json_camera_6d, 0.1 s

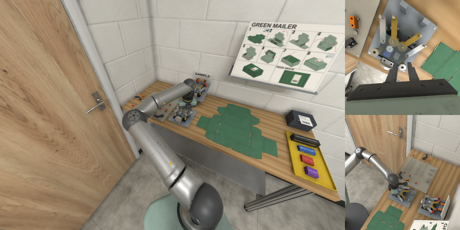R 94 -7 809, 0 72 69, 99 -9 10, 26. Base. Head -21 44. Camera 627, 0 -72 -69
{"arm": {"position": [0.094, -0.007, 0.809], "rotation": [-0.129, -0.689, 0.713, 0.992, -0.087, 0.095], "gripper": 0.026}, "base": [0.000, 0.000, 0.000], "head": [-0.365, 0.766]}

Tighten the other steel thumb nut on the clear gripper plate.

{"arm": {"position": [0.094, -0.007, 0.809], "rotation": [-0.558, -0.576, 0.597, 0.830, -0.385, 0.404], "gripper": 0.026}, "base": [0.000, 0.000, 0.000], "head": [-0.362, 0.765]}
